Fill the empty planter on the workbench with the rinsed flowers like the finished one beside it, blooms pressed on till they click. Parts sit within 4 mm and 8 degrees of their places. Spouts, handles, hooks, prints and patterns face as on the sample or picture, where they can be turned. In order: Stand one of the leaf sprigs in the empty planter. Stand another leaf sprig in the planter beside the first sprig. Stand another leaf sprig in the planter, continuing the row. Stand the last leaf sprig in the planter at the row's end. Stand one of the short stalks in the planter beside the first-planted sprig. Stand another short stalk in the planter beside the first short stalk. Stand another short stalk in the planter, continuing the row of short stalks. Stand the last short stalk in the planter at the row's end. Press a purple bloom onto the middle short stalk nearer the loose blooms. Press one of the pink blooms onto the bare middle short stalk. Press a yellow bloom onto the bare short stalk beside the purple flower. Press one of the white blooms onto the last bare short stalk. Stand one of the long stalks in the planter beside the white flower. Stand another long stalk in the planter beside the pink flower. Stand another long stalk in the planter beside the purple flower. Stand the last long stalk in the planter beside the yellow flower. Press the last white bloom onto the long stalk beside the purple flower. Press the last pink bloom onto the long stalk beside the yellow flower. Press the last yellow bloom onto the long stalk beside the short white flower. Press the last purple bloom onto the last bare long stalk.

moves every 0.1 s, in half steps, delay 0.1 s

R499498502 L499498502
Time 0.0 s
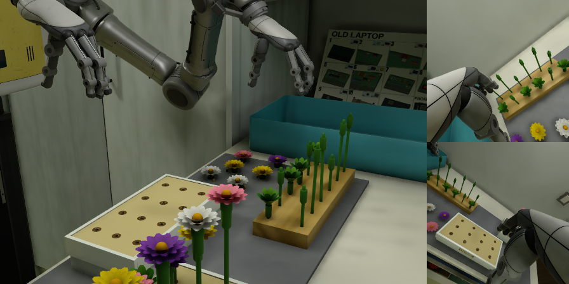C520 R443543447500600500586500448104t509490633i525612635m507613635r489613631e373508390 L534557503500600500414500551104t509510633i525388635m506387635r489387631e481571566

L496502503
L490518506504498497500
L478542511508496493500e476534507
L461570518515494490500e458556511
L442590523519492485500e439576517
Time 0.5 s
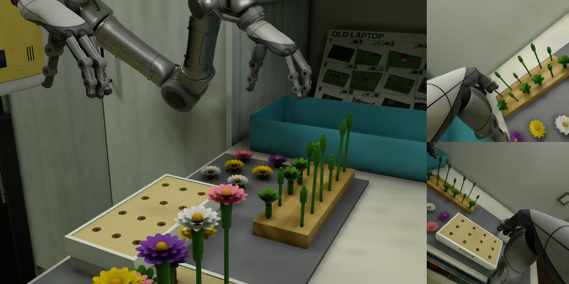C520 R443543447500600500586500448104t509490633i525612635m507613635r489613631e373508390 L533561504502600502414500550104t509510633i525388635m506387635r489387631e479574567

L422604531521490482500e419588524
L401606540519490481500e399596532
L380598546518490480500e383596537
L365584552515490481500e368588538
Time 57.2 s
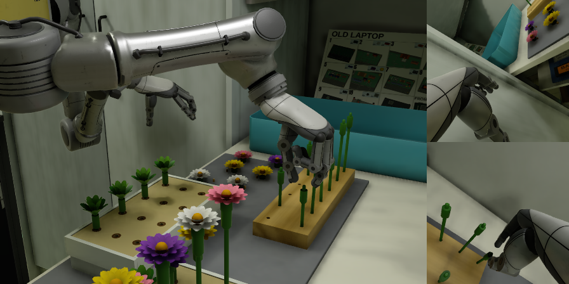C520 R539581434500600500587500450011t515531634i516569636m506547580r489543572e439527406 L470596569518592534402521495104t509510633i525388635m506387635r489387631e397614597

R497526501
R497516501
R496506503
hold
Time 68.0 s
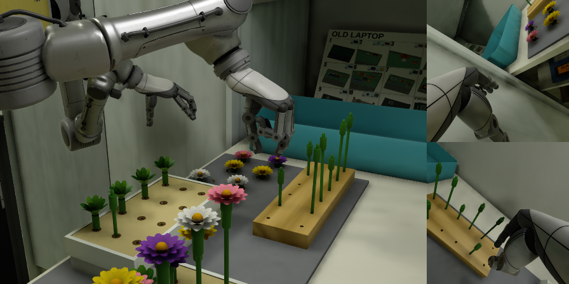C520 R527574451499600501592501460009t516533634i517569636m507547580r489543571e437525404 L470596569518592534402521495104t509510633i525388635m506387635r489387631e398614597

R518522512
R509514505
hold
hold
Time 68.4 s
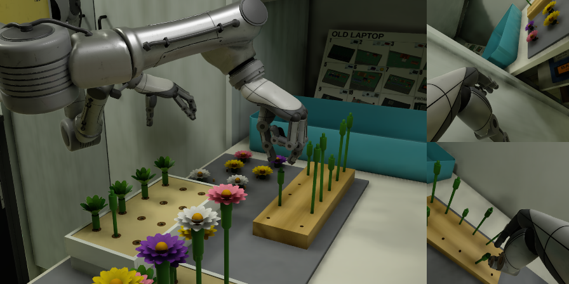C520 R532579454500600500590500457009t516533634i517569636m507547580r489543571e441528408 L470596569518592534402521495104t509510633i525388635m506387635r489387631e397614597

hold
R498510504
R498522504
R498532504
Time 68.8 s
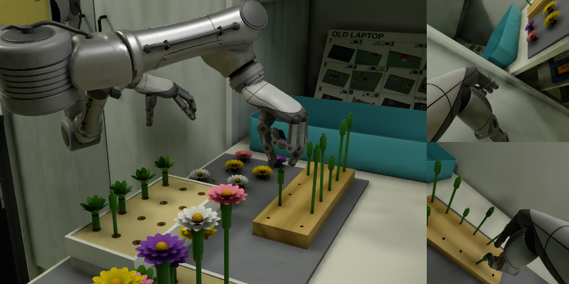C520 R532581454500600500590500457009t516533634i517569636m507547580r489543571e441528409 L470596569518592534402521495104t509510633i525388635m506387635r489387631e397614597

R499532502
R497528501
R496518503
hold
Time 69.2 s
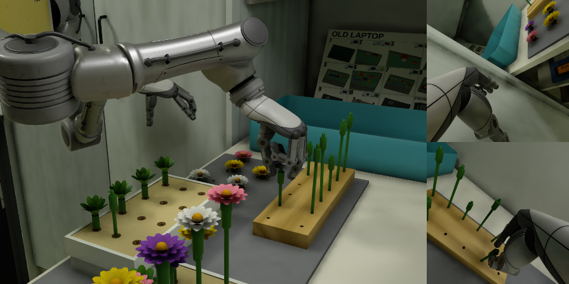C520 R532587454500600500590500457009t516533634i517569636m507547580r489543571e441532409 L470596569518592534402521495104t509510633i525388635m506387635r489387631e398614597

R499500502
R499498502
Rt500503500i500496500
Rt501505500i500495500
Ri501495500
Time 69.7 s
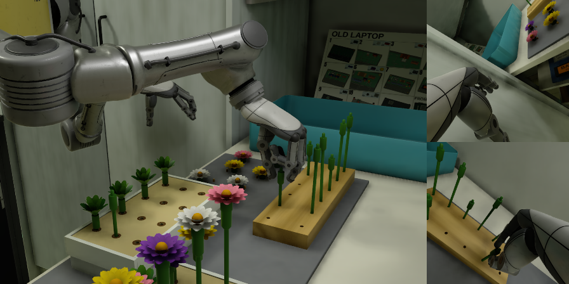C520 R532588454500600500590500457007t516534634i517567636m507547580r489543571e441532409 L470596569518592534402521495104t509510633i525388635m506387635r489387631e398614597

Rt501504500i501494500
Rt501504500i501495500
Rt500502499i500497499
Rt500506498i500495498m500500497r500500498
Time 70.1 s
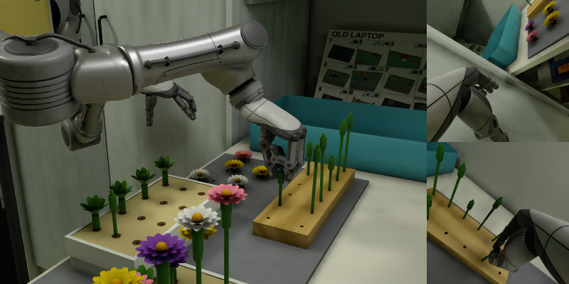C520 R532588454500600500590500457002t516537635i517563636m507547580r489543571e441532409 L470596569518592534402521495104t509510633i525388635m506387635r489387631e398614597

Rr500500497
Rt501507498i501494498m500500496r500500497
Rt501507498m500500497r500500497
Rt501507498m500500497r500500497
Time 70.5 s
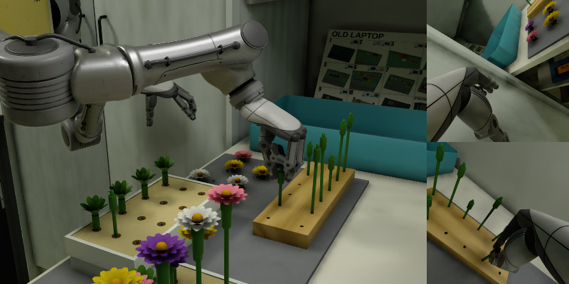C520 R532588454500600500590500457001t516538634i517562636m507547576r489543568e441532409 L470596569518592534402521495104t509510633i525388635m506387635r489387631e398614597

Rm500500497r500500497
hold
R499490502m500500497r500501498
R499474502
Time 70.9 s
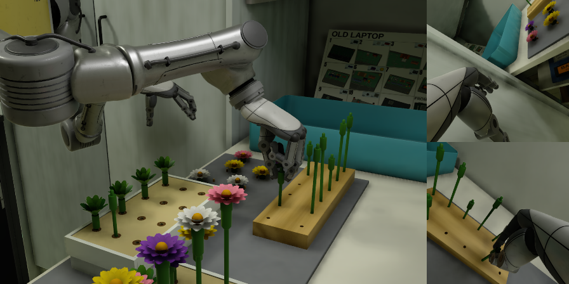C520 R532588454500600500590500457001t516538634i517563636m507548573r489543565e441532409 L470596569518592534402521495104t509510633i525388635m506387635r489387631e398614597

R497456501
R497442501
R486434497500498500500e496474491
R465432488500490500500e478474474
